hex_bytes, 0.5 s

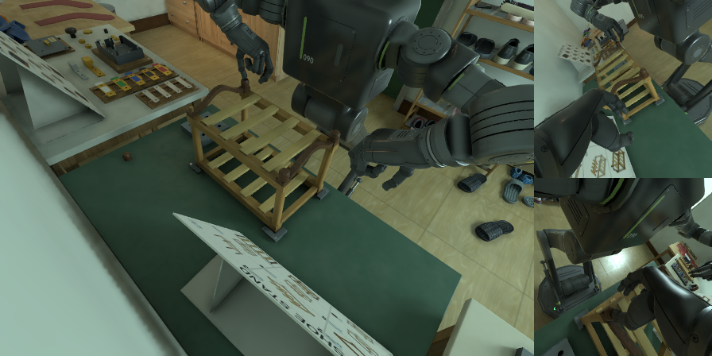R -13 389 721, -1 100 0, 97 1 -24, 35, tips 14 22 124, 24 72 125, 7 72 125, -10 40 66, -22 38 59. L 225 361 332, 6 100 6, 71 0 -71, 36, tips 15 -21 124, 24 -72 126, 7 -72 125, -10 -40 66, -21 -39 60. Base. Camera 635, 5 75 66, 100 -7 0

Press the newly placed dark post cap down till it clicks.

7E07D870282E7F1860A2780F8078028008008008008008008008008008008008007F47FD802800800800A18800800800800800800800800800800800800800800800800800800
